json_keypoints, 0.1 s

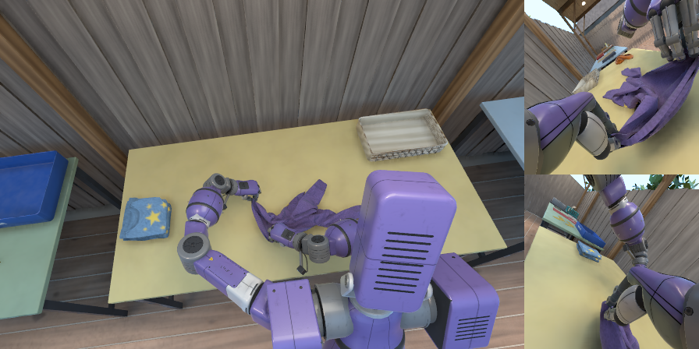R 343 199 898, 23 26 -94, 60 72 35, 0, tips 14 39 125, 22 49 125, 4 50 125, -12 47 121. L 536 253 862, 3 -17 -98, -14 98 -17, 0, tips 15 -32 123, 21 -46 124, 5 -44 124, -13 -47 122. Base. Camera 37 216 1943, 49 0 -87, -11 -99 -6
{"right": {"points": [315.9, 167.6, 1010.3, 337.0, 191.7, 894.2, 349.0, 206.2, 901.1], "thumb": [13.8, 38.8, 124.5], "index": [21.8, 49.3, 125.3], "middle": [3.8, 49.7, 125.3], "ring": [-12.3, 47.0, 121.2]}, "left": {"points": [532.4, 273.3, 980.1, 535.0, 262.5, 860.2, 537.8, 243.0, 863.6], "thumb": [15.2, -31.8, 123.2], "index": [20.8, -45.8, 124.1], "middle": [4.8, -44.1, 124.4], "ring": [-12.7, -47.0, 121.5]}, "base": [0.0, 0.0, 0.000]}

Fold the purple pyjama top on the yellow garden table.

{"right": {"points": [315.1, 167.0, 1028.8, 336.4, 191.4, 912.8, 348.3, 205.8, 919.8], "thumb": [19.4, 73.8, 106.5], "index": [18.3, 28.3, 114.3], "middle": [5.0, 39.6, 119.5], "ring": [-12.3, 47.3, 121.2]}, "left": {"points": [531.8, 273.6, 998.4, 534.4, 262.9, 878.5, 537.1, 243.4, 882.0], "thumb": [18.7, -61.2, 111.0], "index": [18.7, -28.3, 114.9], "middle": [5.4, -36.5, 120.2], "ring": [-12.7, -46.9, 121.5]}, "base": [-0.2, 0.1, 0.000]}
